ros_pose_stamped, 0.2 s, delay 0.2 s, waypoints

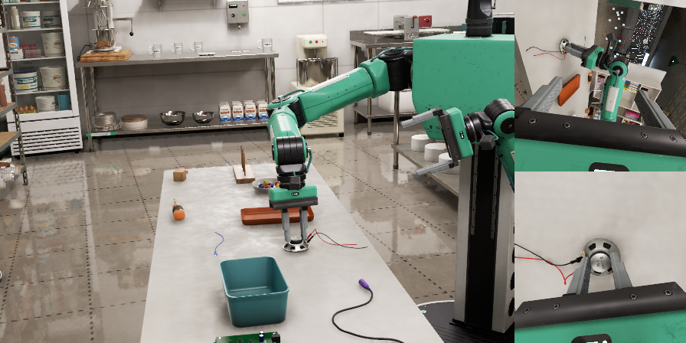R 729 -172 35, 8 12 -99, 79 -62 -1, 30. L 572 59 248, 57 -76 -31, 18 -25 95, 110. Camera 1933 719 606, -74 -62 -26, -63 77 -4
right_pose: {position: {x: 0.7291, y: -0.1723, z: 0.0345}, orientation: {x: -0.897, y: -0.437, z: -0.063, w: 0.034}}
right_gripper: {position: 0.0304}
left_pose: {position: {x: 0.5723, y: 0.0589, z: 0.2484}, orientation: {x: 0.768, y: 0.254, z: 0.183, w: 0.558}}
left_gripper: {position: 0.1100}

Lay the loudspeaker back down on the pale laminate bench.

right_pose: {position: {x: 0.7282, y: -0.1726, z: 0.0347}, orientation: {x: -0.898, y: -0.435, z: -0.062, w: 0.033}}
right_gripper: {position: 0.0000}
left_pose: {position: {x: 0.5727, y: 0.0584, z: 0.2483}, orientation: {x: 0.768, y: 0.249, z: 0.189, w: 0.559}}
